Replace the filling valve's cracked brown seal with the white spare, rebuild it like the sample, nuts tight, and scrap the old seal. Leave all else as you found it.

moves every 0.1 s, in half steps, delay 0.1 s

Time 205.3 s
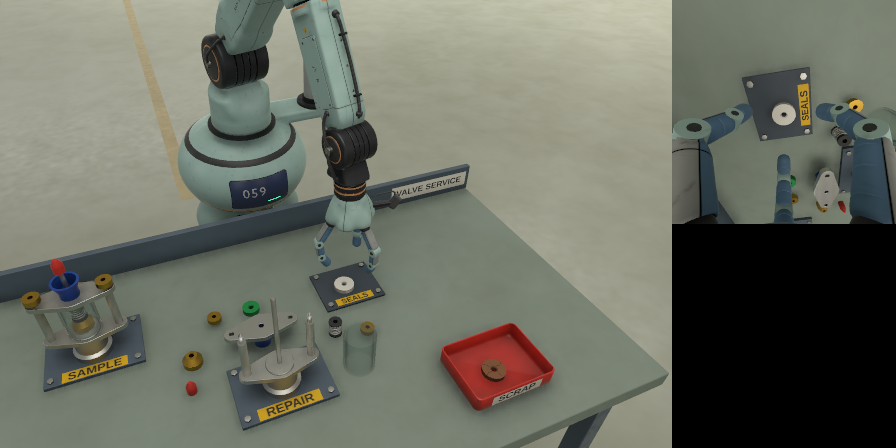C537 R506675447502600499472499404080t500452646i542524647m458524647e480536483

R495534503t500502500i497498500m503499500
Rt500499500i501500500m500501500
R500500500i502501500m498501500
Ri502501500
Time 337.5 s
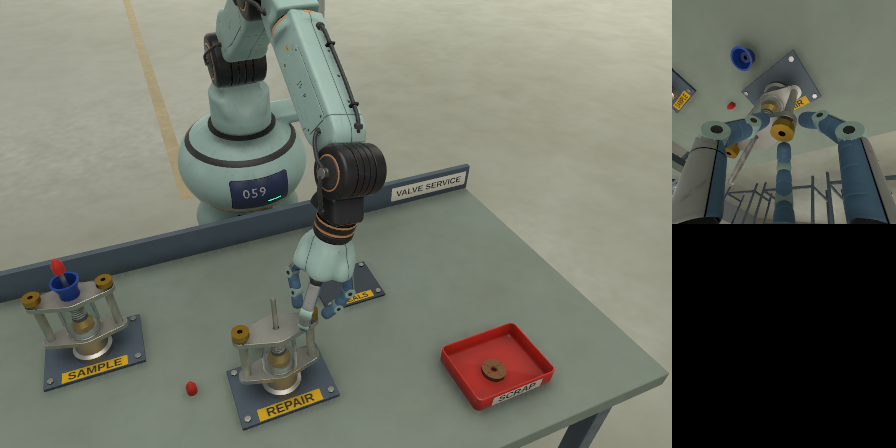C537 R490654391476597490577513438039t500473647i524514647m476514647e475550466

R502500501530388512500
R499502502530388512500
R499502502527388514500t500502499i499499499m502499499
R499500502525388513500t500505498i494497498m506497498
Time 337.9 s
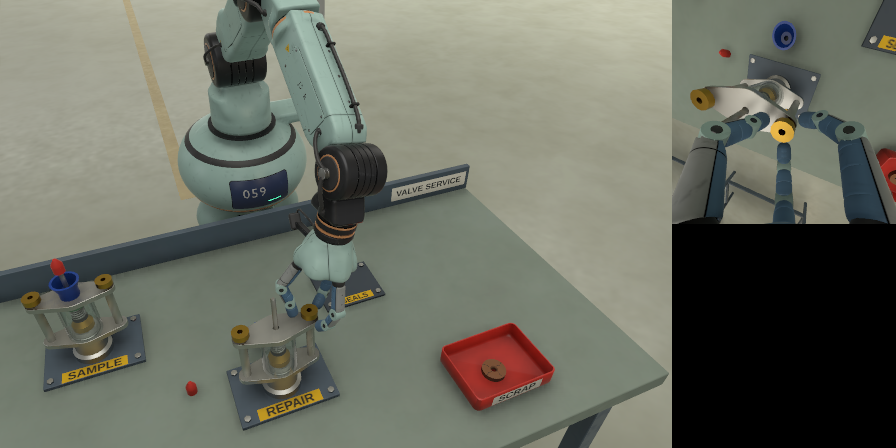C537 R490655391476597491595525520039t500473647i524514647m476514647e475551466

R500498500528388512500t500501500i499500500m501499500
R500500500528388512500t500503499i496498499m504498499
R500500500528388512500t500499501i501500501m499500501
R499500502528388512500
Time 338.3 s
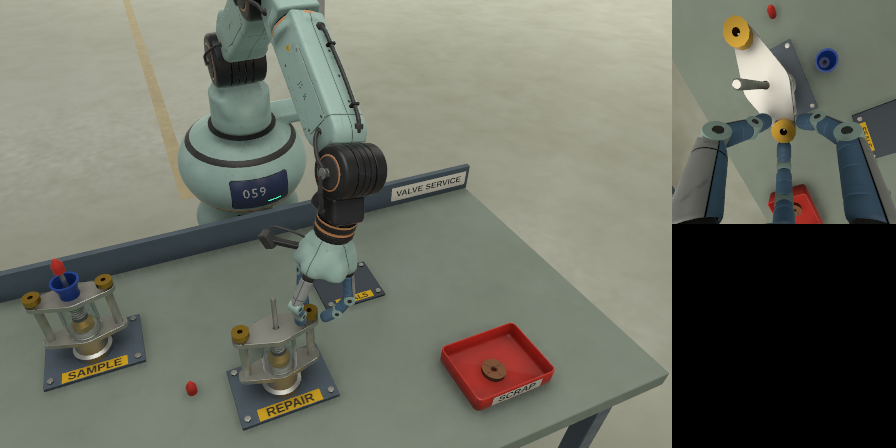C537 R490655391476597491544519588033t500475646i521512646m479512646e475550466

R498500501525398507500t500504501i497498501m503498501
R498500499516436500500m504498500
Rt500505500i495498500m505497500
R500500500501500498500t500501500i495497500m505497500
